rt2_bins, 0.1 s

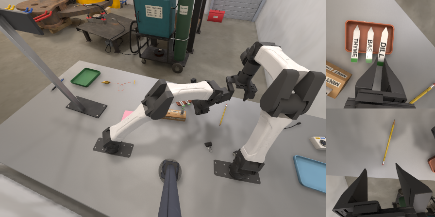R 396 -297 121, -4 -2 -100, -9 100 -2, 75. L 409 -83 40, 38 16 -91, 42 -91 1, 15. Camera -89 13 634, 56 11 -82, 19 -98 0

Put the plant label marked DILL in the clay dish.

0 128 128 128 128 128 128 0 129 128 124 129 129 127 210
